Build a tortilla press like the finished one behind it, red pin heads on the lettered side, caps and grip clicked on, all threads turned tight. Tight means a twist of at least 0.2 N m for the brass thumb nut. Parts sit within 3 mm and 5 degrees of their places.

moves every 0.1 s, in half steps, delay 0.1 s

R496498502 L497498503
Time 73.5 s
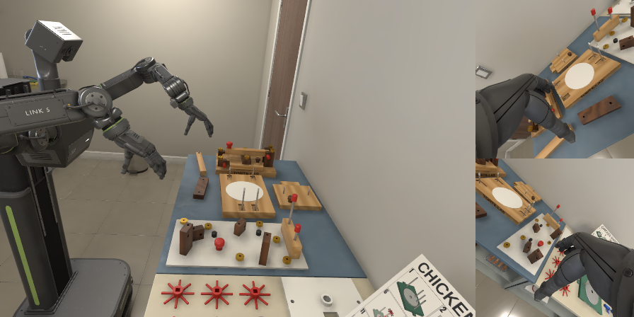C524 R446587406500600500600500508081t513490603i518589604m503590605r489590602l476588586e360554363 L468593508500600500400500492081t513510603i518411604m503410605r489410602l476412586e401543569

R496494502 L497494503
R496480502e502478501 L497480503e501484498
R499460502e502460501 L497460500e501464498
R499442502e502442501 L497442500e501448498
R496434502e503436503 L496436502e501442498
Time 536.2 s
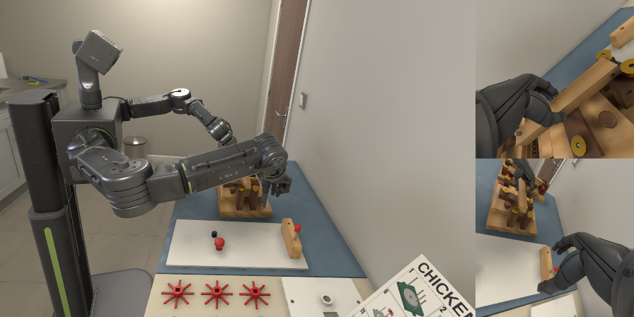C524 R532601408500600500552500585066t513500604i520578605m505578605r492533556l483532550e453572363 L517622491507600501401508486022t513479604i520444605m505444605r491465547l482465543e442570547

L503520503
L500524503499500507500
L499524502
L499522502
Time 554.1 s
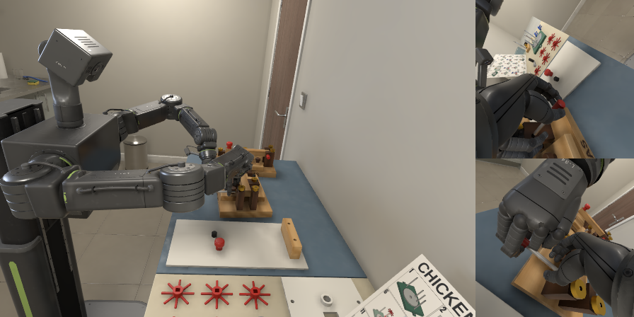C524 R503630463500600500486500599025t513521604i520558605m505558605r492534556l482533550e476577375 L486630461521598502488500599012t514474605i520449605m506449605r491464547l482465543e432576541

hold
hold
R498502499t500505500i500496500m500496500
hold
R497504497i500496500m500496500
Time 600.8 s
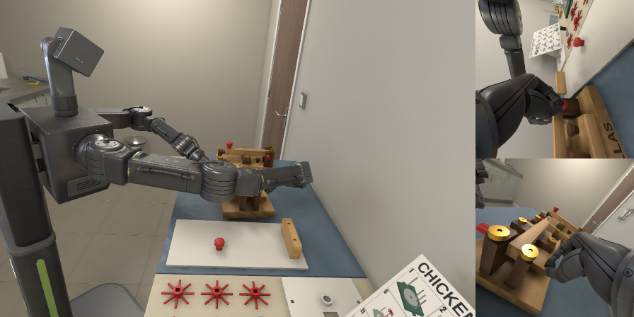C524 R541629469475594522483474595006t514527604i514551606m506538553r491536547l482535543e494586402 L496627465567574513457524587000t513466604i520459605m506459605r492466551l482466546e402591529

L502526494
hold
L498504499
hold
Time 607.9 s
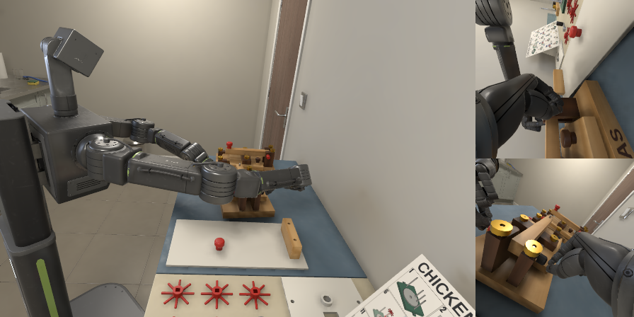C524 R540631469475594521483474595000t512533605i514543606m506536562r492534556l482532550e494587401 L505632464568572512460524588000t513466604i520459605m506459605r492466551l482466546e405600522

Rt501511495i502487495m500500498r500500498l500501499
R494498498m500500497r500500497l501500498
R493498499t500505498i500495498l501500498e502494504
R491498498t501504499m500500497r500500498l500500498
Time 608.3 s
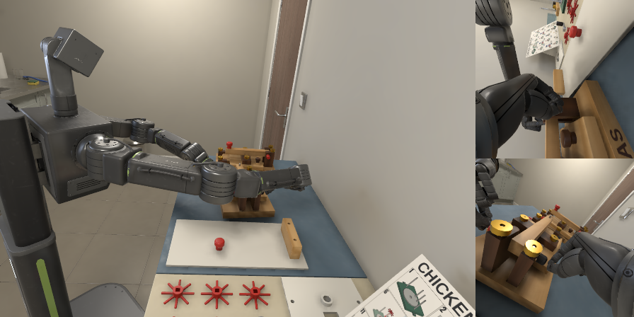C524 R540631469475594521483474595000t512535604i515542605m506537560r492534554l482533549e494587401 L505632464568572512460524588000t513466604i520459605m506459605r492466551l482466546e405600522

R490496500r500500498
R488496498i501496499m500500498l500501499
R488498498r500501499l500501499 L498498499
R488498498 L500498500
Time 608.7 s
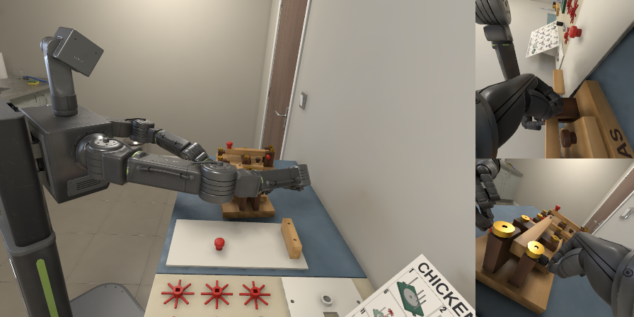C524 R539631469475594521483474595000t512534604i514543605m506537557r492534552l482533547e494586400 L505632464568572512460524588000t513466604i520459605m506459605r492466551l482466546e405600522

R488498498t501504498
R488498498 L502498501
R487498497t502510496i502490496
R486498499500498500500t502517493i503483492m500501499r500500499l500500499 L503498500
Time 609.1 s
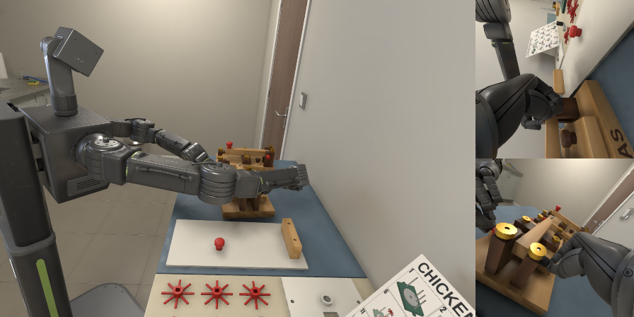C524 R538630468475595521483474595000t512534604i514542605m506537557r492535551l482534546e493586398 L505632464568572512460524588000t513466604i520459605m505461604r492466551l482466546e405600521

R484498497t502518493i503482491m500500498r500500498l500501498
R484500497i503481491m500500498 L502498501
R484500497m500500498r500500498l500501498 L503498503
Rm500501498r500501498
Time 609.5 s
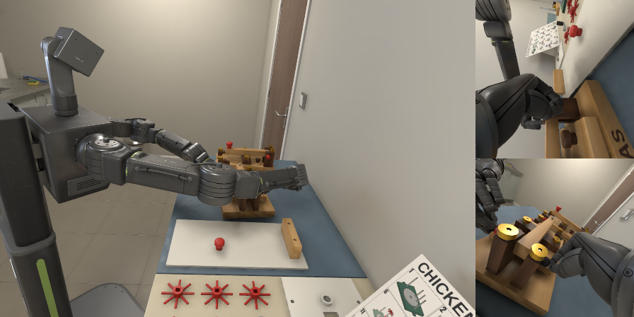C524 R538630468476595522483474595000t510537603i514543605m506537555r492535549l482535545e493586397 L505632464568572512460524588000t513467604i520459605m505462603r492466551l482466546e405600521

R483500499 Lm500497502
hold
Rm500500499r500501499
hold
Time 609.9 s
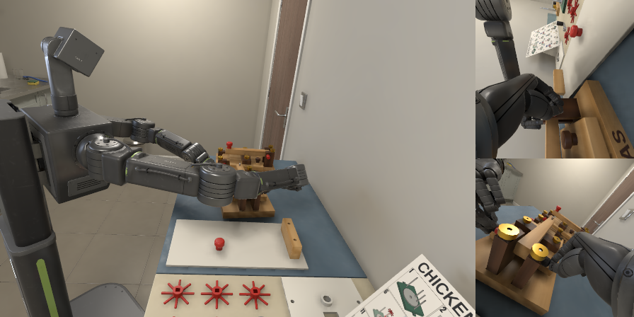C524 R538630468476595522483474595000t510537603i514543605m506538553r492536548l482535543e493586397 L505632463568572512460524588000t513467604i520459605m505463602r492466551l482466546e405600521

Rt503507498i502489496m500500498r499501498l500501498
Rt503501500i501495498m500500499r499500499l500500499 Lm500496503
Rm500500502r500499501l501499501
Rt502502499i501496499m500499504r500499503l501499503
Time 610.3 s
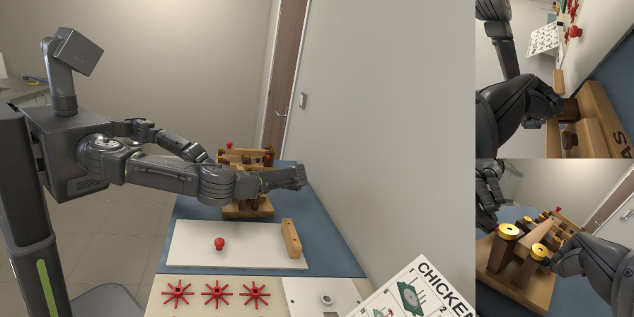C524 R537630468476595522483474595000t510536604i514543605m506538552r491537546l481536542e493586397 L505632463568572512460524588000t513467604i520459605m505464601r492466551l482466546e405600521

Rt503510496i503489496r500499503l501499503 Lt500496498
R490500500t504517493i504483492m500500501r500500501l500500501 L502498504
R500498503t503517493i503481491m500501499r500500499l500500499 L492494504
R512492504m500501498r500501498 L480490499t500496499
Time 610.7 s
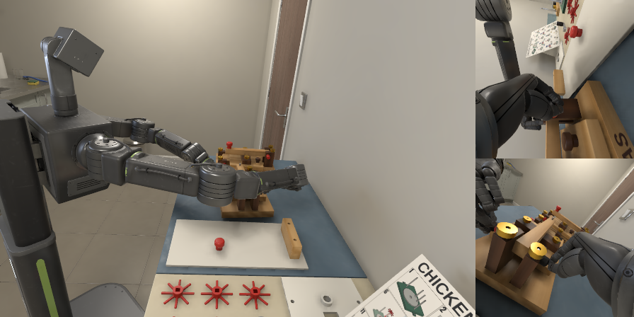C524 R538631468476595522483474595000t511537603i516542605m506537555r491535549l482534545e493586397 L505632463569572512460524588000t514467604i520459605m504467600r492466551l482466546e405600521

R522476505l500501499 L474474494
R522458505l500501499 L475462495
R516454503m500500499 L481458498
R507462501 L487466497
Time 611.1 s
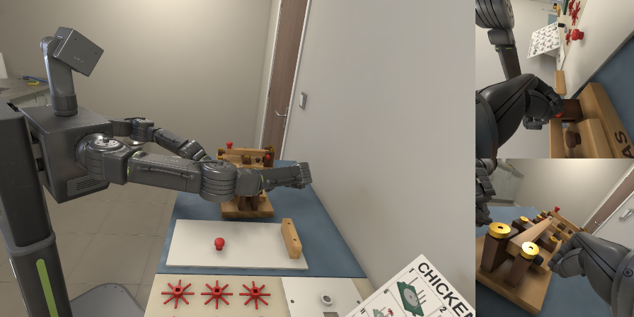C524 R541628469475594521482474595000t507538602i515540604m506538553r491536547l481535543e494586402 L502629463569572512460524588000t514466604i520458605m505461604r492466551l482466546e404599523

R502476501t506510496i503488495m500500498r500501499l500500499
Rt505501500i501499500m500501498r500501498 L494490498
Rt505498501i500503501m500500501r500499500l501500501
Rt505498501i501503501m500499505r500498504l501499503
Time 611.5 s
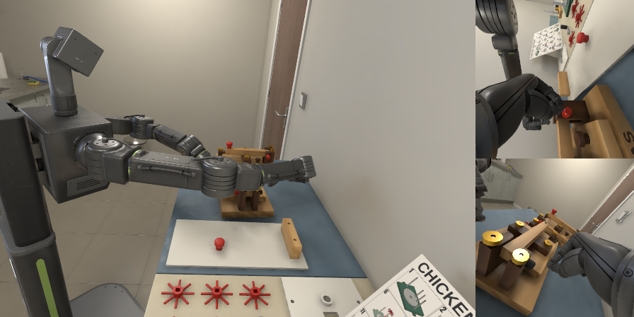C524 R542623469475594521482474595000t507538602i515537604m506538552r492537546l481535542e494584404 L501625463568572512460524588000t514466604i520458605m505461604r492466551l482466546e404597524

Rm500498507r500498505l501498504 Lm500499500
Rm500499506r500499505l501498504
hold
Rr500500502l500500502
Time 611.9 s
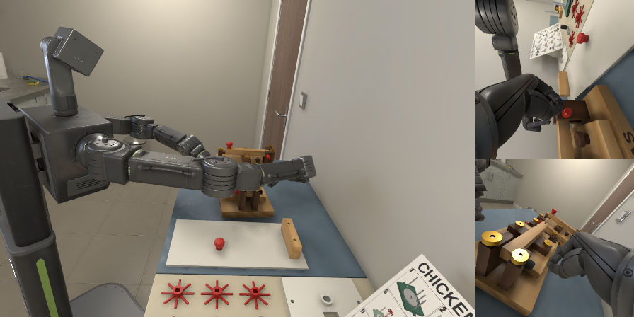C524 R542623469475594521482474595000t508536603i516538604m506536558r492535551l482533546e494584404 L501625463568572512460524588000t514466604i520458605m505461603r492466551l482466546e404597524

Rm500500501
R496498499t503500500
hold
Ri500503501
Rt503501500i501502501
hold
Rm500500499l500500499
Rt503501500i501500500r500500499
Rm500500498
R496490499r500500498l501500499e502492504 L497492500
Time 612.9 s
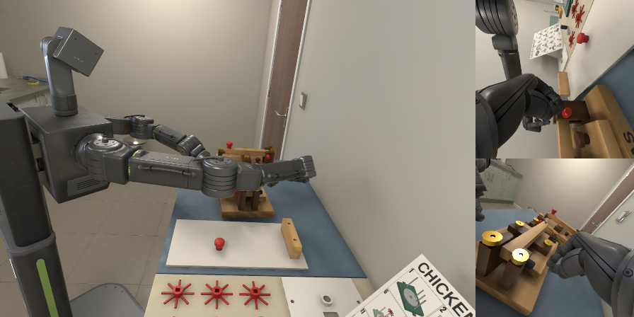C524 R542623469475595521482474595000t508537603i517539605m506537559r492535553l482533548e494584404 L501625463568572512460524588000t514466604i520458605m505461603r492466551l482466546e404597524

R496478499e501478506 L497480500e501476498
R496462499i499500500e501464506 L497464500e501460498
R496448499m500500499e501450506 L496448499e501446498
R496434499e501442506 L496434499e501438498
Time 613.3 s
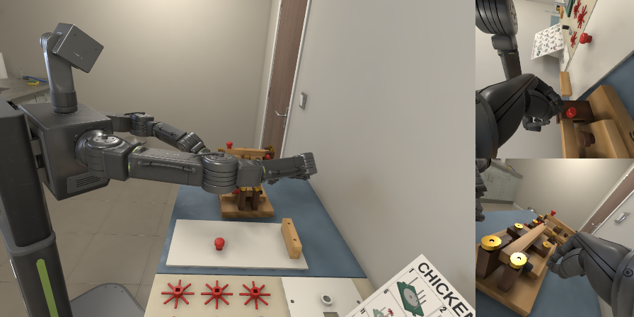C524 R542619469475595521482474595000t508537603i517540605m506537558r492535551l482533547e494581404 L501621463568572512460524588000t514466604i520458605m505461603r492466551l482466546e404594525

R496426499e501436506 L496426499e503432500
R494434501l500501499e501444506 L496434499e503438497
R494438501e501446506 L496438499e501442498
R497442500e501446506 L497442500e501444498
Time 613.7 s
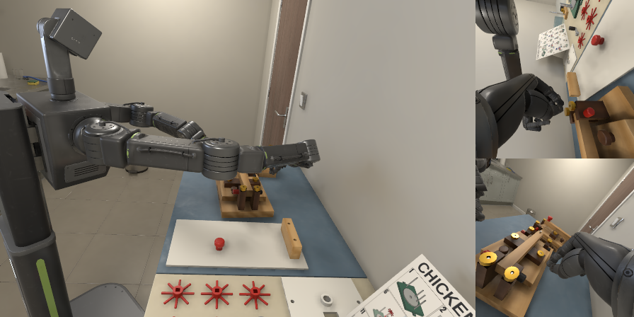C524 R542609469475595521482474595000t508537603i517540605m506537557r492535551l482534546e494571404 L501610463568572512460524588000t514466604i520458605m505461603r492466551l482466546e404584525

R497444500e501448506 L497446500e501446498
R496446499e501450506 L497448500e501448498
R496448499t502501499i501500500e501452506 L496450499e501450498
R496450499e501452506 L496450499e501450498
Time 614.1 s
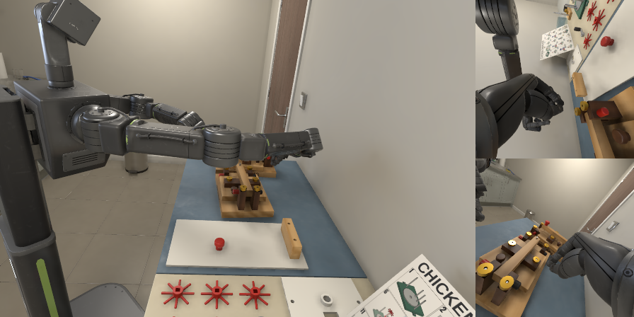C524 R542600469475595521482474595000t508537603i517540605m506537557r492535551l482534546e494562404 L501601463568572512460524588000t514466604i520458605m505461603r492466551l482466546e404575525

R496448499e501454506 L496448499e501450498
R494450501t502500500e501454506 L496452499e503452497
R496452499e501454506 L496452499e503452497
R496452499e501454508 L496454499e503454497
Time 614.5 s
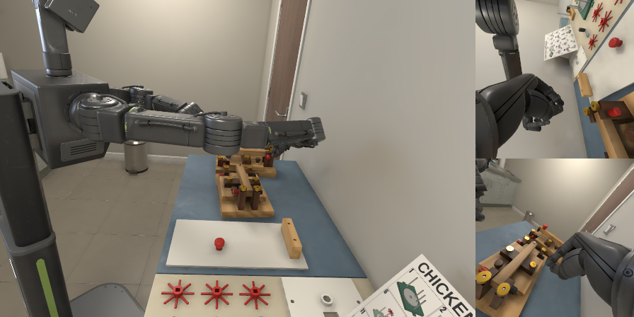C524 R542592469475595521482474595000t509537602i518540605m506537557r492535551l482534546e494554404 L501593463568572512460524588000t514466604i520458605m505461603r492466551l482466546e404567525

R496458499e501458508 L497458500e501458496
R494468501e501466508 L497470500e501466496
hold
L496494499
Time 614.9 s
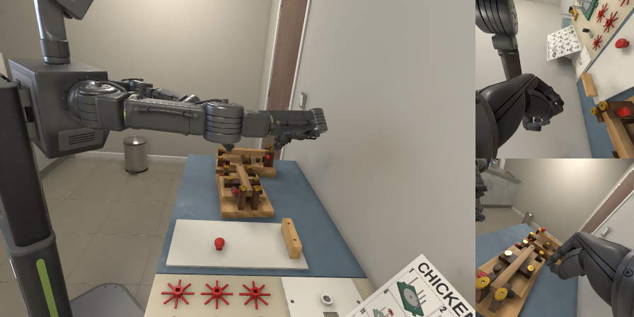C524 R542586469475595521482474595000t509537602i518540605m506537557r492535551l482534546e494547404 L501587463569572512460524588000t514466604i520458605m505461603r492466551l482466546e404560525

R496498499i499500500
hold
Rt502501500
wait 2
B500500496
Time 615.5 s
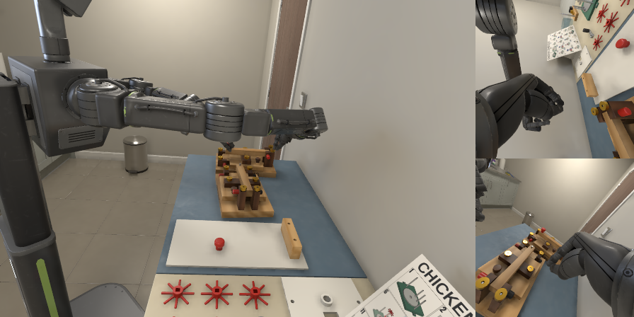C524 R542585469475595521482474595000t508537602i517540605m506537557r492535551l482534546e494546404 L501587463568572512460524588000t514466604i520458605m505461603r492466551l482466546e404559525

B501501488
B502502478
B502503468
B502504459
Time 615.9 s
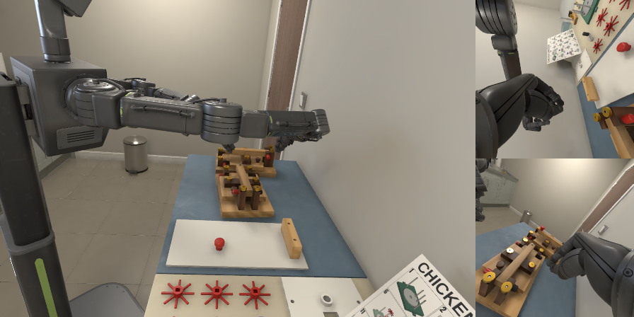C524 R543585462476595522486474596000t508537602i517540605m506537557r492535551l482534546e493546400 L502587458569572509463524590000t514466604i520458605m505461603r492466551l482466546e407559524

B503505450
B504505442
B505505435
Rt502500500 B505506430
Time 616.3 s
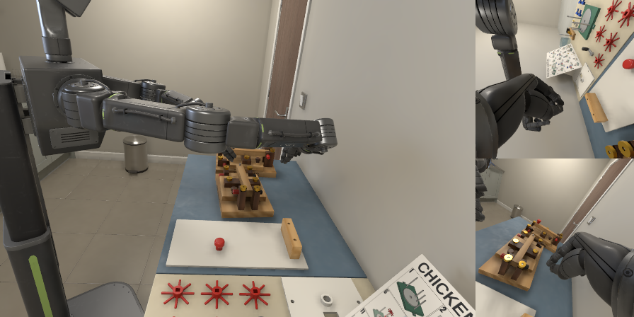C524 R545585438480595526501474597000t508537602i517540605m506537557r492535551l482534546e487546385 L503587440570572499477524594000t514466604i520458605m505461603r492466551l482466546e418559520

B505507425
B505507420
B506507417
Rt502501500 B506507416
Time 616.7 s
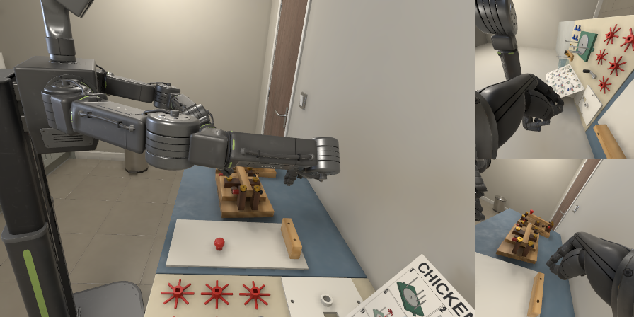C524 R541585402486595529522474594000t508537602i517540605m506537557r492535551l482534546e473546364 L501587413567572483499524597000t514466604i520458605m505461603r492466551l482466546e434559510

L496498502 B506507415
B506507415
Ri501500500 B506507417
B505507420
